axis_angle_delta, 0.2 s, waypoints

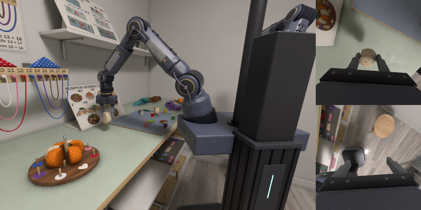R 408 -367 372, 0 0 -100, 0 -100 0, 110. L 270 618 114, 0 1 -100, -22 -97 -1, 49. Base. Camera -573 421 378, 97 -12 -23, -11 -99 3

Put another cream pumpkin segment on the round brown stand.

right position: 0.0 0.0 0.0; rotation: 0.37 -0.93 -0.02 0.1
left position: -5.4 0.9 1.0; rotation: 0.00 0.01 1.00 6.3; gripper: 3.9
base: 0.0 0.0 0.0
